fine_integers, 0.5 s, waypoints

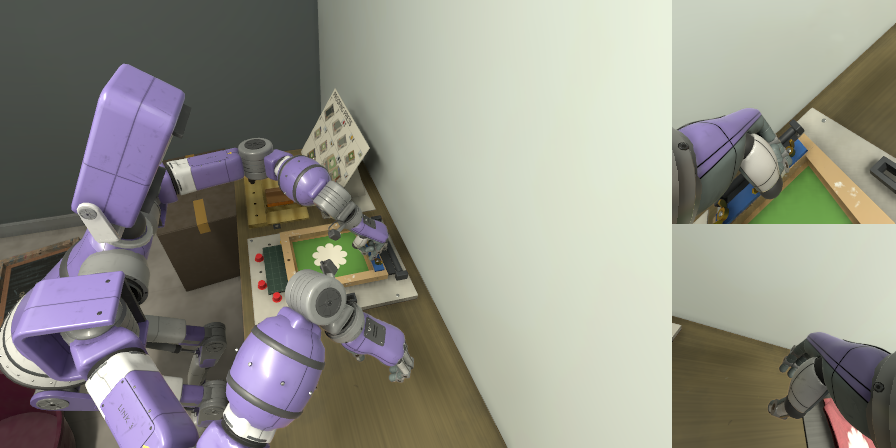R 550 -327 192, 0 0 -100, 91 -41 0, 46, tips 15 17 125, 21 77 126, 4 77 126, -13 77 122. L 650 -1 72, 1 0 -100, -98 20 -1, 0, tips 21 -44 80, 17 -46 124, 6 -44 74, -10 -40 66. Base. Camera 413 -584 822, 16 69 -71, 97 -23 0
55045,-32682,19203,-26377,-17004,18,4569,1533,1667,12476,2139,7725,12576,358,7747,12595,-1255,7710,12160,65024,-118,7180,-19805,24365,-105,0,2101,-4390,8027,1744,-4631,12398,599,-4372,7448,-981,-3998,6598,0,0,0

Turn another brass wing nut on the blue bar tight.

55062,-32682,19186,-26382,-17004,29,4581,1521,1597,12475,2133,7651,12574,361,7753,12592,-1252,7636,12153,68118,-1146,7124,-16826,26518,-80,0,2066,-4403,7985,1671,-4675,12445,565,-4391,7489,-979,-3999,6589,5,-3,-2
